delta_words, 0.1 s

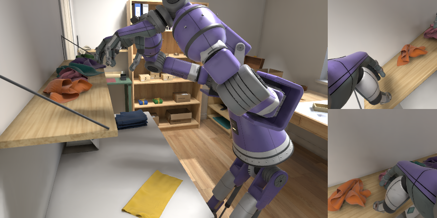R -234 128 915, -41 80 -44, -85 -16 50, 40, tips 15 19 125, 21 75 126, 4 75 125, -13 74 122. L -117 106 686, -26 97 -2, 96 26 8, 40, tips 15 -20 124, 21 -74 125, 4 -74 125, -12 -75 122. Base. Camera 1460, 1 33 94, 100 -2 0

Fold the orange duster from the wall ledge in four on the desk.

R left 6 down 3 near 9 tipnear 5 cw 7 tipright 1 open 1t500500500 L right 0 open 1t500500500r500500500 B500500500
